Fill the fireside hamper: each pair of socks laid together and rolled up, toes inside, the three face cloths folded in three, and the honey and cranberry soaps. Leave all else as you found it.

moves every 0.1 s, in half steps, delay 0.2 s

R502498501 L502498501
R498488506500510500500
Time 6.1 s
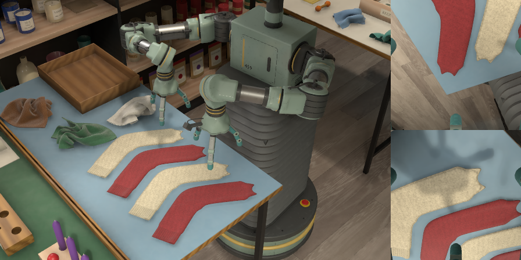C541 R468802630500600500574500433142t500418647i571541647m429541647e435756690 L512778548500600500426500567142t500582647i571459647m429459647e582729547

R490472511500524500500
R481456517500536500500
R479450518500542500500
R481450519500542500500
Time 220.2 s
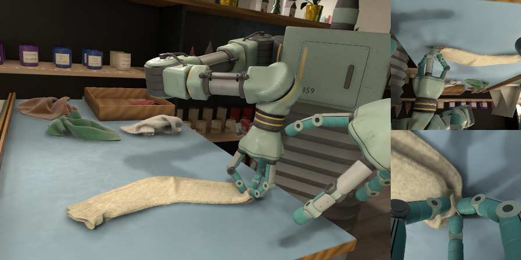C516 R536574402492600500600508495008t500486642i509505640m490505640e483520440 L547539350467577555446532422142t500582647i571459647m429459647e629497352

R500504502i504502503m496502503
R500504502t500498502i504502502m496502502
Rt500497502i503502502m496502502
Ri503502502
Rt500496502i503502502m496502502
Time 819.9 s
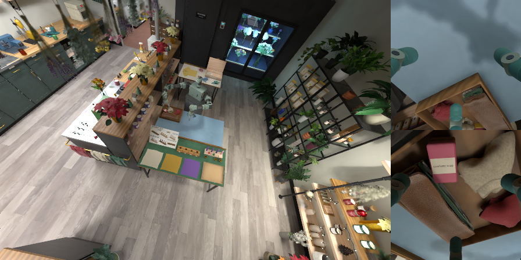C555 R448930653513599491594490532118t500432647i558534647m442533647e446885728 L551913589500600500477500403099t500558647i550471647m450471646e619855612

R524430525506514506500
R524430525506516506500
R524430525506516506500
R524430525506516506500
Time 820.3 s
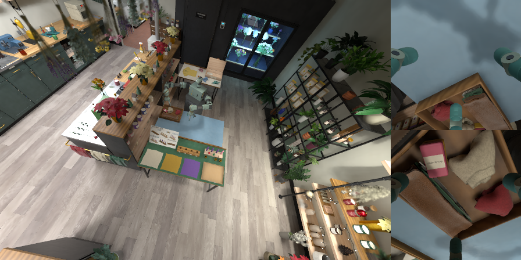C555 R452918658509599493597493523120t500432647i559534647m441534647e446877730 L551913589500600500477500403099t500558647i550471647m450471646e618855612

R524430525506514506500
R524432525506514506500
R524432525506514506500
R524432525506516506500
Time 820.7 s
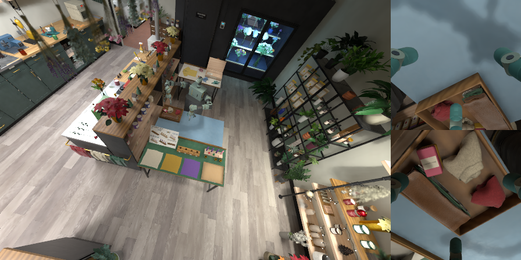C555 R455906662504600496599496513120t500432647i559534647m441534647e447869732 L551913589500600500477500403099t500558647i550471647m450471646e618855612

R523434524506514506500
R515454516
R508476509
hold
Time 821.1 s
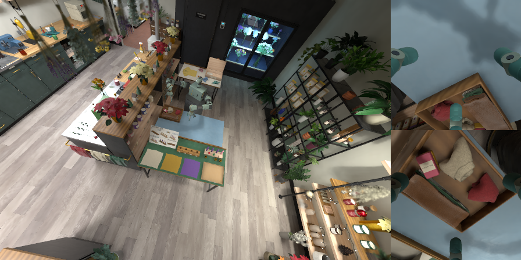C555 R459894666501600499600499504120t500432647i559534647m441534647e449860733 L551913589500600500477500403099t500558647i550471647m450471646e618855612

hold
R501498502500502500500
hold
hold
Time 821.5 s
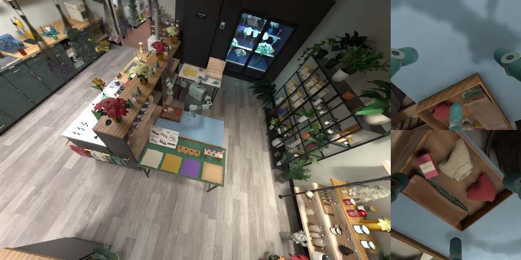C555 R459893667501600500600499503120t500432647i559534647m441534647e450857733 L551913589500600500477500403099t500558647i550471647m450471646e618855612

hold
hold
hold
hold
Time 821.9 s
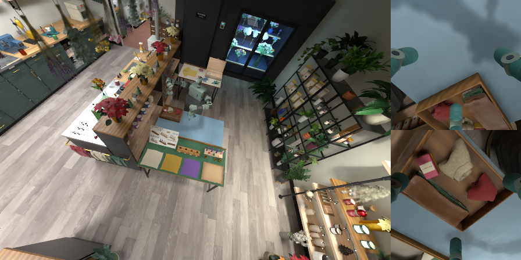C555 R459893667500600500600500502120t500432647i559534647m441534647e450857733 L551913589500600500477500403099t500558647i550471647m450471646e618855612

hold
hold
hold
hold
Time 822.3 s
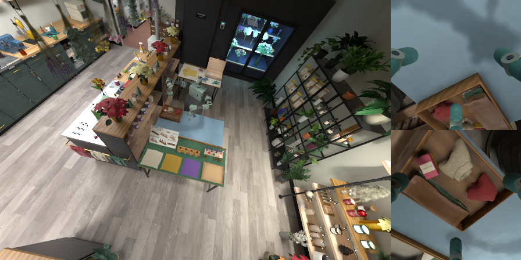C555 R459893667500600500600500502120t500432647i559534647m441534647e450857733 L551913589500600500477500403099t500558647i550471647m450471646e618855612

hold
hold
hold
hold
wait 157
done
